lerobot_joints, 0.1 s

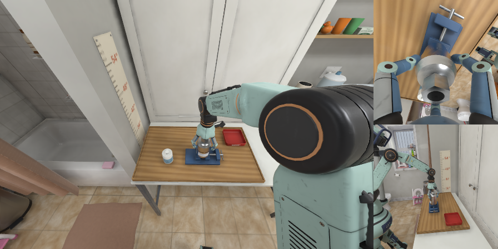R joints -23 25 93 -4 55 -155, 474 200 1000, 0 0 -100, -100 1 0, 69, tips 0 -43 146, 37 21 146, -37 20 146. Torso joints 278. Base. Camera 55 224 1532, 72 12 -69, 16 -99 0
{"j1.pos": -22.9, "j2.pos": 25.1, "j3.pos": 93.0, "j4.pos": -4.1, "j5.pos": 54.8, "j6.pos": -154.5, "grip.pos": 49, "thumb_x.pos": 0.0, "thumb_y.pos": -42.7, "thumb_z.pos": 146.1, "index_x.pos": 37.4, "index_y.pos": 20.7, "index_z.pos": 146.1, "middle_x.pos": -37.5, "middle_y.pos": 20.4, "middle_z.pos": 146.3, "t1.pos": 277.6, "forward.pos": 0.0, "left.pos": 0.0, "turn_left.pos": 0.0}

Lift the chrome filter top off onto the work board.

{"j1.pos": -23.0, "j2.pos": 24.5, "j3.pos": 93.7, "j4.pos": -4.2, "j5.pos": 54.1, "j6.pos": -166.4, "grip.pos": 38, "thumb_x.pos": 0.0, "thumb_y.pos": -13.7, "thumb_z.pos": 137.5, "index_x.pos": 4.6, "index_y.pos": 0.7, "index_z.pos": 132.3, "middle_x.pos": -2.4, "middle_y.pos": 3.0, "middle_z.pos": 131.4, "t1.pos": 277.7, "forward.pos": -0.1, "left.pos": 0.0, "turn_left.pos": 0.0}
